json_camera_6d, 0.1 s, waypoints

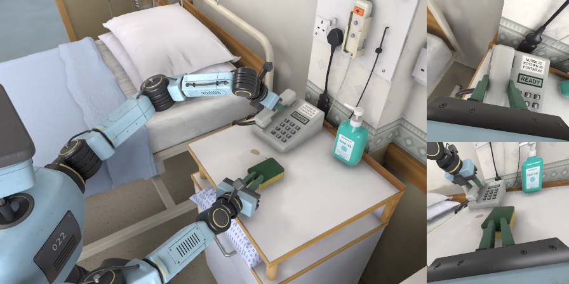R 123 104 1007, 59 -45 67, 80 38 -46, 13. L 211 -123 1175, 58 24 78, 61 51 -61, 40. Camera 812, -6 -72 -69
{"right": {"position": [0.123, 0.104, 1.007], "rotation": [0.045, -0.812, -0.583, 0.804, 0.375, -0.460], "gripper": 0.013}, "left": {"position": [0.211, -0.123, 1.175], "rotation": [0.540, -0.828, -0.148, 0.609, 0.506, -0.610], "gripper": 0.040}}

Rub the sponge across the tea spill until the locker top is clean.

{"right": {"position": [0.121, 0.094, 1.020], "rotation": [0.051, -0.814, -0.579, 0.800, 0.381, -0.464], "gripper": 0.013}, "left": {"position": [0.211, -0.123, 1.175], "rotation": [0.540, -0.829, -0.147, 0.609, 0.505, -0.612], "gripper": 0.034}}
